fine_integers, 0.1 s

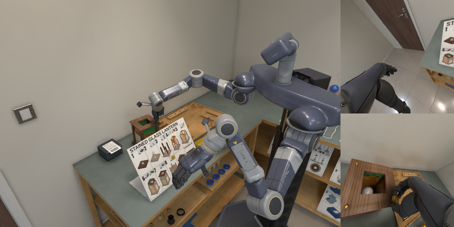R 531 -468 210, 0 0 -100, -22 -98 0, 18, tips 14 30 124, 24 63 126, 6 63 125, -10 43 56, -22 42 51. L 535 210 362, 0 0 -100, -100 0 0, 96, tips 15 12 123, 21 -106 124, 4 -106 125, -13 -107 122, -28 -104 102. Base. Camera 733 759 963, -20 -84 -49, -96 26 -4
53098,-46769,21020,31211,-3441,-10,1790,1426,3022,12382,2421,6325,12554,561,6299,12465,-1038,4261,5601,-2191,4167,5057,53488,20970,36210,22206,-22206,-30,9600,1505,1200,12308,2109,-10567,12423,401,-10621,12530,-1254,-10687,12155,-2814,-10438,10222,0,0,0

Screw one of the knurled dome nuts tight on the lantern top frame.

53075,-46797,21041,31337,-2045,-25,1958,1426,2862,12388,2417,6475,12554,561,6453,12469,-1068,4245,5575,-2152,4166,5049,53503,20962,36204,22211,-22211,-39,9600,1505,1199,12308,2110,-10567,12423,401,-10621,12529,-1254,-10687,12155,-2814,-10438,10222,6,-7,-6
